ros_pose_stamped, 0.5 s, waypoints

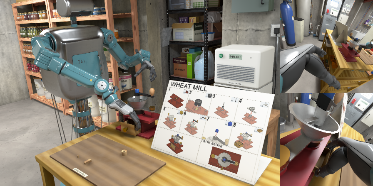R 628 -183 51, 0 22 -98, 100 3 0, 81, tips 15 0 125, 24 96 126, 7 96 125. L 388 215 167, 4 -82 -57, -99 -12 9, 96, tips 15 12 123, 21 -106 124, 4 -106 125. Base. Camera 1427 -994 550, -64 71 -29, 76 65 -7
right_pose: {position: {x: 0.6277, y: -0.1825, z: 0.0507}, orientation: {x: -0.694, y: -0.712, z: -0.077, w: 0.077}}
right_gripper: {position: 0.0806}
right_thumb: {thumb_x: 0.0150, thumb_y: 0.0000, thumb_z: 0.1247}
right_index: {index_x: 0.0239, index_y: 0.0955, index_z: 0.1257}
right_middle: {middle_x: 0.0065, middle_y: 0.0957, middle_z: 0.1254}
left_pose: {position: {x: 0.3882, y: 0.2153, z: 0.1666}, orientation: {x: 0.676, y: -0.572, z: 0.319, w: 0.339}}
left_gripper: {position: 0.0960}
left_thumb: {thumb_x: 0.0151, thumb_y: 0.0119, thumb_z: 0.1231}
left_index: {index_x: 0.0212, index_y: -0.1056, index_z: 0.1243}
left_middle: {middle_x: 0.0041, middle_y: -0.1062, middle_z: 0.1253}
base: {forward: 0.0000, left: 0.0000, turn_left: 0.000}

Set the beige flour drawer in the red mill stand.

right_pose: {position: {x: 0.6277, y: -0.1828, z: 0.0512}, orientation: {x: -0.695, y: -0.711, z: -0.075, w: 0.074}}
right_gripper: {position: 0.0897}
right_thumb: {thumb_x: 0.0147, thumb_y: -0.0056, thumb_z: 0.1243}
right_index: {index_x: 0.0241, index_y: 0.1003, index_z: 0.1255}
right_middle: {middle_x: 0.0066, middle_y: 0.1013, middle_z: 0.1253}
left_pose: {position: {x: 0.3885, y: 0.2151, z: 0.1664}, orientation: {x: 0.676, y: -0.572, z: 0.319, w: 0.339}}
base: {forward: 0.0006, left: -0.0010, turn_left: 0.001}
